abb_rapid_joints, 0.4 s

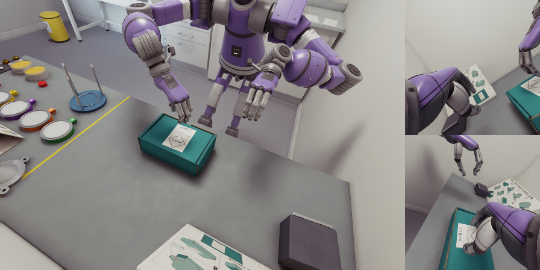R joints 116 29 -83 78 103 -58 -27, 589 -12 945, -1 4 -100, 32 95 4, 49, tips 15 16 125, 21 78 126, 4 82 125, -13 79 121. L joints 75 63 -46 137 13 -73 67, 545 206 1007, 57 0 -82, -82 -1 -57, 30, tips 15 -24 124, 21 -69 126, 4 -69 125, -13 -70 121. Torso joints 378. Base. Camera 1008 248 1378, -63 -25 -74, -44 89 8
T_ROB_R: MoveAbsJ [115.7,29.4,-83.4,78.5,103.2,-58.3,-26.7], vmax, fine, tool0;
T_ROB_R: g_MoveTo 49.1;
T_ROB_R: Set_thumb [14.8,15.9,124.5];
T_ROB_R: Set_index [20.8,78.3,125.7];
T_ROB_R: Set_middle [3.7,81.7,125.3];
T_ROB_R: Set_ring [-12.8,78.8,121.3];
T_ROB_L: MoveAbsJ [75.2,62.7,-46.3,136.8,13.4,-72.6,67.1], vmax, fine, tool0;
T_ROB_L: g_MoveTo 30.2;
T_ROB_L: Set_thumb [14.9,-24.1,124.3];
T_ROB_L: Set_index [20.7,-69.1,125.5];
T_ROB_L: Set_middle [3.9,-69.4,125.2];
T_ROB_L: Set_ring [-12.5,-69.8,121.4];
Set_torso [378.0];
Set_base [0.0,0.0,0.0];

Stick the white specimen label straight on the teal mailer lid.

T_ROB_R: MoveAbsJ [111.6,21.7,-82.1,66.8,108.8,-63.9,-45.5], vmax, fine, tool0;
T_ROB_R: g_MoveTo 37.7;
T_ROB_R: Set_thumb [14.8,20.9,124.5];
T_ROB_R: Set_index [20.8,72.9,125.7];
T_ROB_R: Set_middle [3.8,73.7,125.4];
T_ROB_R: Set_ring [-12.8,73.7,121.3];
T_ROB_L: MoveAbsJ [75.4,62.8,-46.2,136.9,13.7,-72.7,67.0], vmax, fine, tool0;
T_ROB_L: Set_thumb [15.4,-24.9,124.8];
T_ROB_L: Set_middle [3.9,-69.4,125.1];
T_ROB_L: Set_ring [-12.5,-70.3,121.3];
Set_torso [376.5];
